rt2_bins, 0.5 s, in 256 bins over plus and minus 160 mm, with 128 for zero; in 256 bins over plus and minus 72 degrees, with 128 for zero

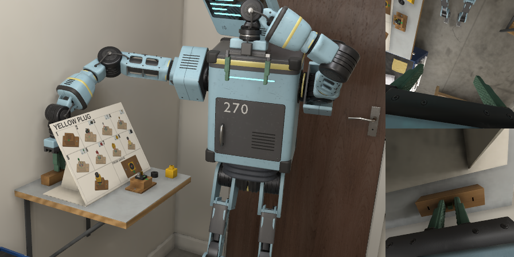R 333 -667 50, 0 1 -100, 99 -16 0, 21. L 365 27 463, 0 0 -100, 0 100 0, 110. Base. Camera 1828 285 714, -92 -27 -27, -29 96 5

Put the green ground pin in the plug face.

0 128 128 128 128 128 128 255 128 128 128 128 128 128 0 128 128 128
